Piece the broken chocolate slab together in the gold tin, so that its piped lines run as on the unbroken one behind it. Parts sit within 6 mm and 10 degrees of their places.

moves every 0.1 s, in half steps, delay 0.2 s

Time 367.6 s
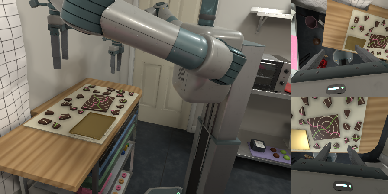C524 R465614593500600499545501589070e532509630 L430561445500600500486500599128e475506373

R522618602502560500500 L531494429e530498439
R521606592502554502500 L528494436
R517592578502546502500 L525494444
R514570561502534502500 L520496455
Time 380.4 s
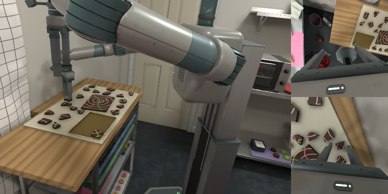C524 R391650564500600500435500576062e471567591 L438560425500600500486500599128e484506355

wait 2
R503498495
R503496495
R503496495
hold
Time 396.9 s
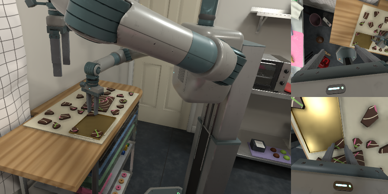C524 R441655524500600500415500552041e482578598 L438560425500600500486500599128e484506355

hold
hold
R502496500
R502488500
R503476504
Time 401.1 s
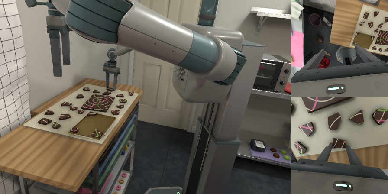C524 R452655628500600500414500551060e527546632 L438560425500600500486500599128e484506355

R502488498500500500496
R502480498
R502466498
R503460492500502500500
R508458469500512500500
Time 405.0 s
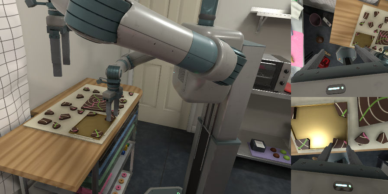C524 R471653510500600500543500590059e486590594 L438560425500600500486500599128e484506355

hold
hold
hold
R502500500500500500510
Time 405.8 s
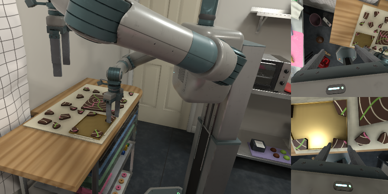C524 R472655511500600500543500590064e486590594 L438560425500600500486500599128e484506355

R494466517500502500500
R483462541500504500500
R464470578500508500500
R448482610500510500500
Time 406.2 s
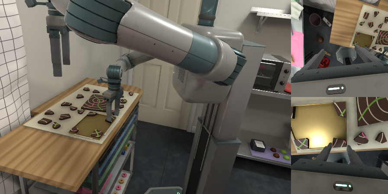C524 R471650513500600500544500590064e486586597 L438560425500600500486500599128e484506355

R438490636500514500500
R433494644500514500500
R431496649500514502500
R431498647500514502500
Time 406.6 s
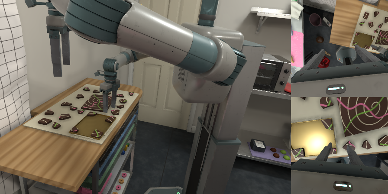C524 R462648533500600500550500587064e497574612 L438560425500600500486500599128e484506355

R431500649502516502500e546444544
R431500647502516500500
R431502647502514502500
R431504647500514502500
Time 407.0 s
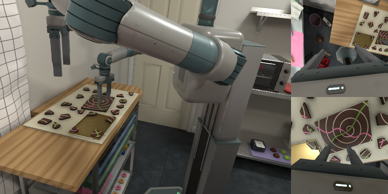C524 R449648560500600500558500582064e506563622 L438559425500600500486500599128e484506355

R433506644500514502500
R436506640502514502500
R442504623502514502500
R450504606502512502500
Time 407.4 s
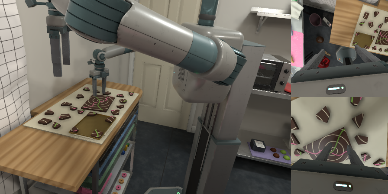C524 R436649587501600499565500576064e510560624 L438560425500600500486500599128e484506355

R462504580502508502500
R473502556502506502500
R484500532
R492498517
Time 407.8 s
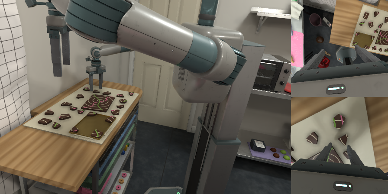C524 R427650605500600499570500572064e508561623 L438560425500600500486500599128e484506355

hold
hold
hold
hold
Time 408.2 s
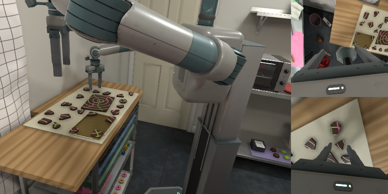C524 R425650609500600500571500571064e507561623 L438560425500600500486500599128e484506355

hold
R502506498500500500489
R502514498
R502520500
R502520500
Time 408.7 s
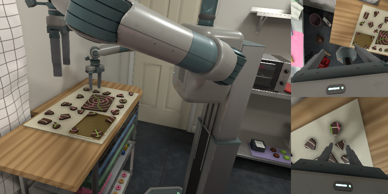C524 R425652609500600500571500571053e507562622 L438560425500600500486500599128e484506355

R504514499
R504508497
hold
R502500498
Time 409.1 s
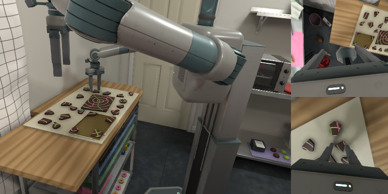C524 R425655609500600500571500571053e507563622 L438560425500600500486500599128e484506355

hold
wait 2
R502496500500500500484
hold
hold
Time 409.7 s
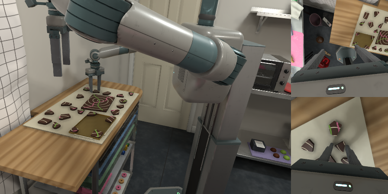C524 R425656609500600500571500571051e506564622 L438560425500600500486500599128e484506355

hold
R504496497500500500496
R504490497
R504480497e496490501
R502468498
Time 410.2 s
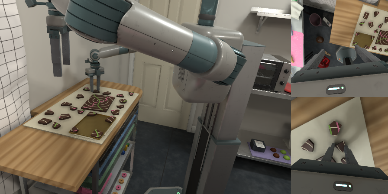C524 R425655609500600500571500571041e507563622 L438560425500600500486500599128e484506355

R505460491500498500500
R510460468500492500500
R518464439500484500500
R529476403500476500500
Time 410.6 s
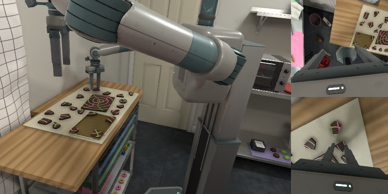C524 R426649607500600500569500572041e507560623 L438560425500600500486500599128e484506355

R538486376500468500500
R543496359500464500500
R547498352500462498500
R546498350498462498500e466524476
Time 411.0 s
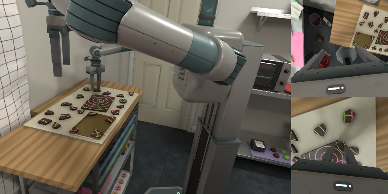C524 R431647587499600501555500583041e507561623 L438560425500600500486500599128e484506355

R546498350498462498500e457528469
R545498353498462500500e450534460
R547498352500462500500e445542453
R546500350500462498500e438546444
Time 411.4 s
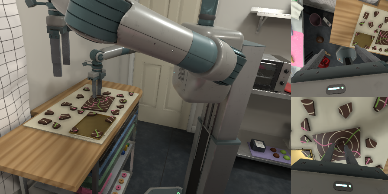C524 R440647557500600500531500595041e501566618 L438560425500600500486500599128e484506355

R546500350500464498500
R544502351498464500500
R547504352498462500500
R547506352500462500500
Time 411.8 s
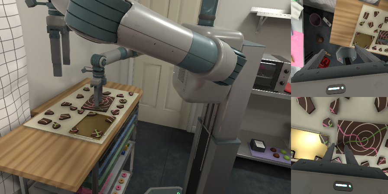C524 R447647533500600500511500599041e489574607 L438560425500600500486500599128e484506355

R545504353500462500500
R543504355500464500500e430544386
R541504359498464500500e435536382
R539504374498468498500
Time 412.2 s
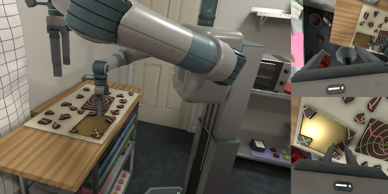C524 R456649504500600501484499599041e477584588 L438560425500600500486500599128e484506355

R536504392498472498500
R527502418500478500500
R520500441500484500500
R511500464
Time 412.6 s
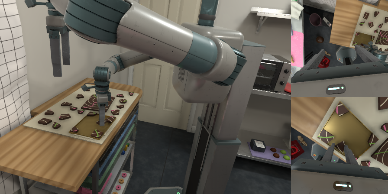C524 R462649485500600500468500595041e469589570 L438560425500600500486500599128e484506355

R508500483498496500500
hold
hold
hold
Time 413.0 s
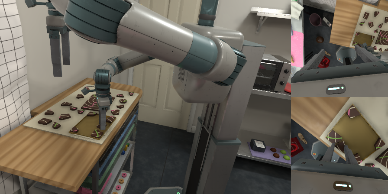C524 R463650481500600500465501594041e467590566 L438560425500600500486500599128e484506355

R502498500
R502498500502500500500
hold
hold
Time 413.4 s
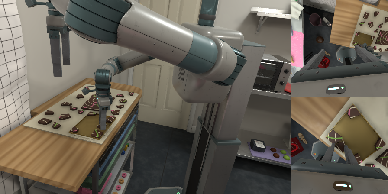C524 R463650481500600500465500594041e467590566 L438560425500600500486500599128e484506355

R502502502
R502506502500498500500
R502510502
R500512502
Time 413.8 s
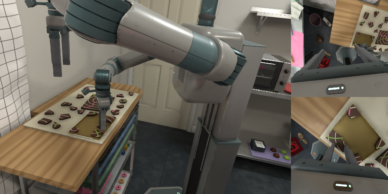C524 R463650482500600500465500594041e467590566 L438560425500600500486500599128e484506355

R500512500
R502510500
R504508497
R503506495
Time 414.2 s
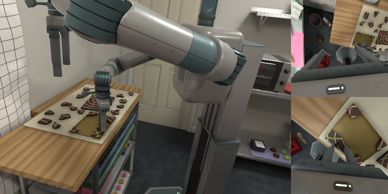C524 R463653482501600500464500593041e468591566 L438560425500600500486500599128e484506355

R503502494
R503500495
hold
hold
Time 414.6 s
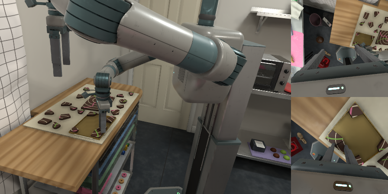C524 R463654481500600500464500593041e468592565 L438560425500600500486500599128e484506355

hold
R504498499500500502522
hold
hold
hold
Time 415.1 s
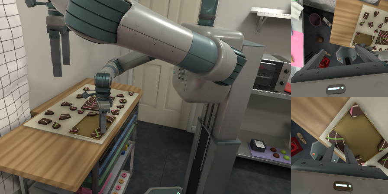C524 R463654481500600500464500593063e468592565 L438560425500600500486500599128e484506355

R502494500
R502486502
R502474512500496500500
R504466530500490500500
R504468562500478500500
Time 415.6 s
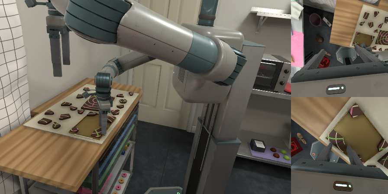C524 R463652481500600500464500593063e468591565 L438560425500600500486500599128e484506355

R510478602500464500500
R512488634500454500500
R514496649500448498500
R515498655500446498500
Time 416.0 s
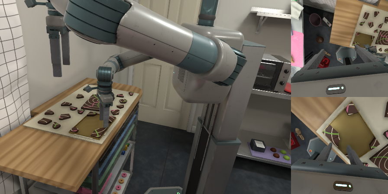C524 R464648494500600500450500586063e472585581 L438560425500600500486500599128e484506355

R515498655500446500500e589424637
R515498655500446500500
R515498655502444500500
R515498655502444500500
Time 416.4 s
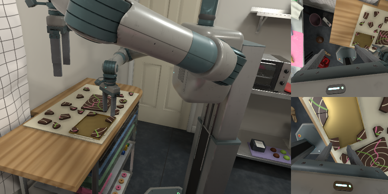C524 R466647522500600499424500565063e488571607 L438560425500600500486500599128e484506355

R515500655502444500500
R515504655500444500500
R515506655500444500500
R515506653500446502500
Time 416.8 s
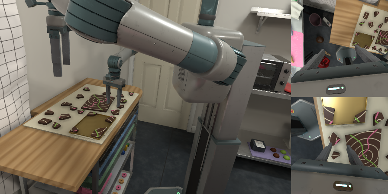C524 R469648550500600500406500535063e510557625 L438560425500600500486500599128e484506355

R514504649502446502500
R513504640502450502500
R511504624502456500500
R510504600500464500500
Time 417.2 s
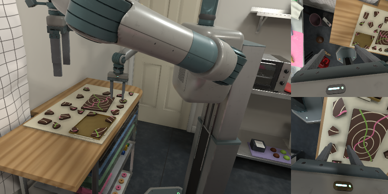C524 R471649581500600500400500498063e528544633 L438559425500600500486500599128e484506355

R508502576500472500500
R507500550502480502500
R506498527
hold
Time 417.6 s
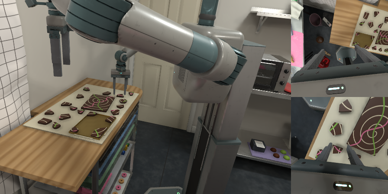C524 R472650596500600499402500480063e535539634 L438560425500600500486500599128e484506355

R502498502500498500500
hold
R500498498
hold
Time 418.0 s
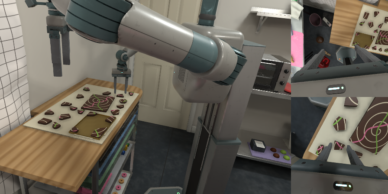C524 R473650599500600500403500477063e536538635 L438560425500600500486500599128e484506355

hold
hold
R504506497
R504514497
R502520500
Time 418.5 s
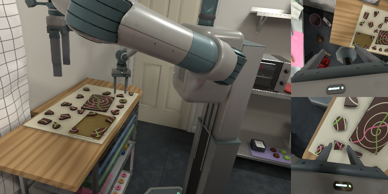C524 R472650599500600500403500476063e536538635 L438560425500600500486500599128e484506355

R502520500
R502516500
R502510500
hold
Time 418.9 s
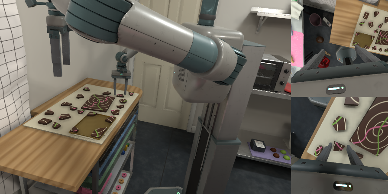C524 R472655599500600500403500476063e534540634 L438560425500600500486500599128e484506355

hold
hold
R502498498500500500484
hold
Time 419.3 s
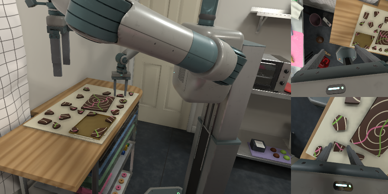C524 R472655599500600500403500476063e534540634 L438560425500600500486500599128e484506355

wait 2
R502496498
R502490498500500500495
R502480498
R503468495
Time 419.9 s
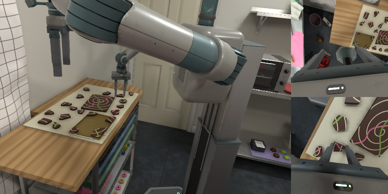C524 R472655599500600500403500476050e534540634 L438560425500600500486500599128e484506355

R503460490500498500500
R499460466500488500500
R493466434500476500500
R487478391500460500500
